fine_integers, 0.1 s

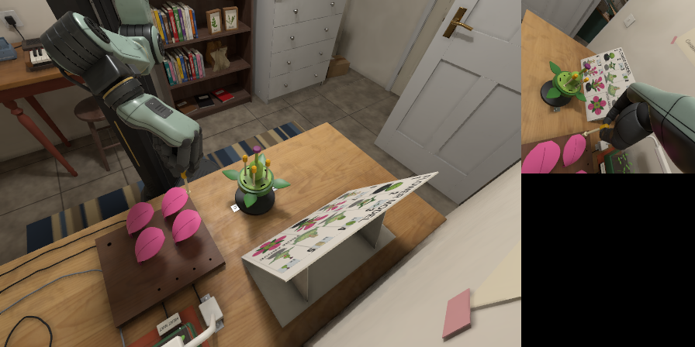R 378 -473 1078, 5 -26 -96, 100 6 3, 0, tips 19 43 148, 22 69 150, 8 54 76, -13 51 68. Base. Camera 591 -754 1470, -10 62 -78, 98 21 4
37848,-47342,107785,20027,21207,-2308,0,1916,4259,14794,2164,6859,14960,807,5379,7579,-1343,5073,6793,0,0,0

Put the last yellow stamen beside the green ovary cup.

40052,-42345,107976,19027,22169,-1937,0,2047,5609,14334,2365,5523,14489,802,5378,7625,-1339,4998,6847,-3,1,-1
